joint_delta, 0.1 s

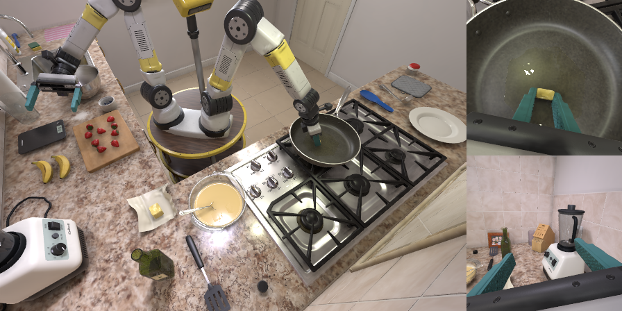R joints 37 -17 -20 135 82 74 39, 438 -305 1282, 90 42 -10, 43 -86 26, 110. L joints 41 8 -39 125 -25 19 -132, 134 647 984, -11 41 -91, 97 25 0, 31. Camera 844 415 1732, -58 -14 -80, -21 98 -2

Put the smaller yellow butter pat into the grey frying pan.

L493500496499494504512517
